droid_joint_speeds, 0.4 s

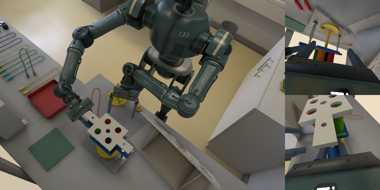R joints 67 30 -73 61 -52 58 -77, 595 -59 145, 8 87 -50, 100 -8 1, 32. L joints 76 5 -95 102 31 -110 113, 476 -2 149, 70 29 -65, -39 92 -1, 104. Torso joints 405. Base. Camera 816 209 941, -52 -20 -83, -54 83 14

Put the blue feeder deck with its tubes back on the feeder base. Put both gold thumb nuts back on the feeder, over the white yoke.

[-0.05, -0.02, 0.01, -0.03, 0.01, -0.02, -0.05, 1.00, 0.00, 0.00, 0.00, 0.00, 0.00, 0.00, 0.00, 0.06, 0.000, 0.000, 0.000, 0.000]
